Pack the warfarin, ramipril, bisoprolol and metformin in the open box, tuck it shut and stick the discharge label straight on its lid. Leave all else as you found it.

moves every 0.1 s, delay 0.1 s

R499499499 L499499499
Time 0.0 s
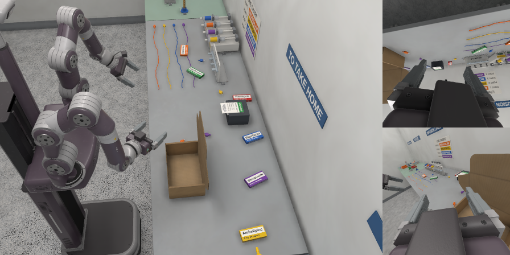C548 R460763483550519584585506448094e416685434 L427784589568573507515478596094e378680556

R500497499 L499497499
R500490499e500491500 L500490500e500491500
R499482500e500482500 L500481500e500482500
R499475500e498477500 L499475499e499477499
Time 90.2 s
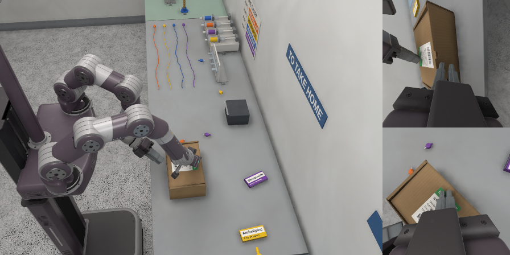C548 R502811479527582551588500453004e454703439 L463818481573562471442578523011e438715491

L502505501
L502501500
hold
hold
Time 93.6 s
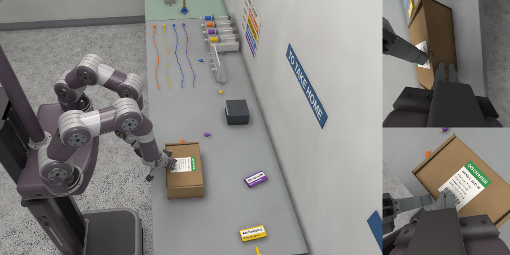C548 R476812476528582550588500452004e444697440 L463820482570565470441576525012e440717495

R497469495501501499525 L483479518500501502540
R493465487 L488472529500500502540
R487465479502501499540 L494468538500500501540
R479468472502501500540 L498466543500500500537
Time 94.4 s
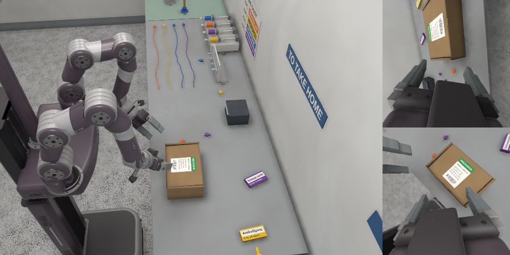C548 R462787459531579553586500449094e431675426 L457798507569565469440576526094e432694528

R484489484501501500500 L500492510
R493495492
hold
hold
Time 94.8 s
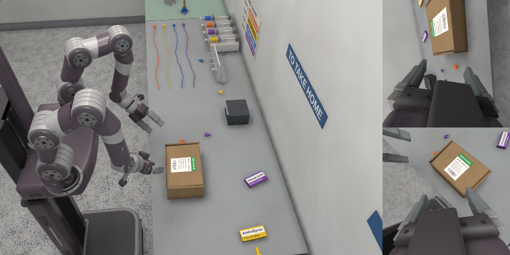C548 R457783453532578554585501448094e425670421 L457795511570565469441576526094e428689534

L499499500
hold
hold
hold
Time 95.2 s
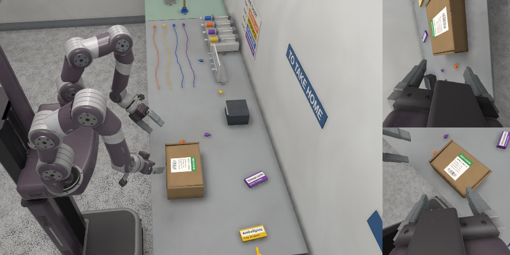C548 R457783453531578553586501448094e425670421 L457795511570565469441576526094e428689534

L498499499
hold
hold
hold
hold
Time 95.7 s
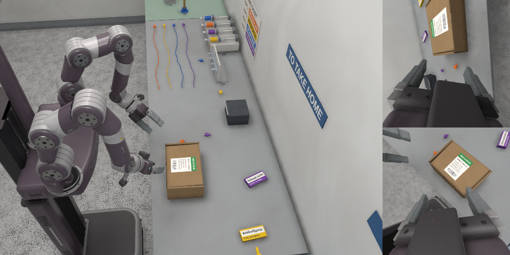C548 R457783453531578553586501448094e425670421 L457795511570565469441576526094e428689534

hold
hold
hold
hold
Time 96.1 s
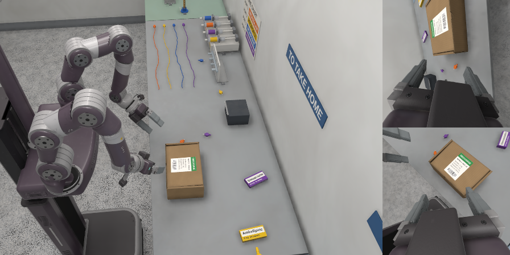C548 R457783453531578553585501448094e425670421 L457795511570565469441576526094e428689534

hold
hold
hold
hold
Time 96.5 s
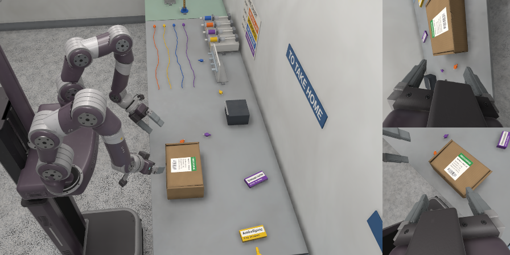C548 R457783453531578553585501448094e425670421 L457795511570565469441576526094e428689534

done
